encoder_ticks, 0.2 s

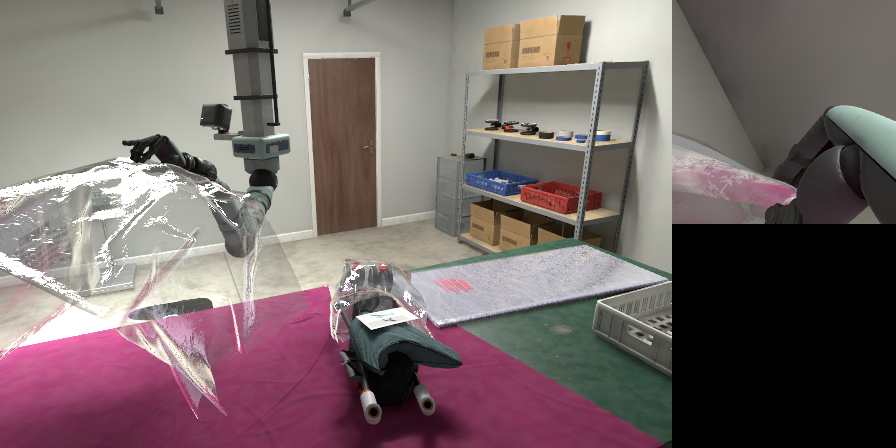R joints -116 62 94 19 -37 -20, -253 688 811, -15 97 -17, -3 17 99, 9, tips 11 25 124, 20 48 125, 5 49 127, -11 51 121, -36 85 110. Torso joints 312. Base. Camera -1211 1311 967, 52 -80 -31, -84 -54 -4
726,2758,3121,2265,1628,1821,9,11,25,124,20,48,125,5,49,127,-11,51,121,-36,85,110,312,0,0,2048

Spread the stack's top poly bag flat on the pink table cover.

725,2758,3121,2267,1631,1820,1,19,61,110,19,29,116,5,37,120,-11,48,120,-37,87,109,312,5,9,2044
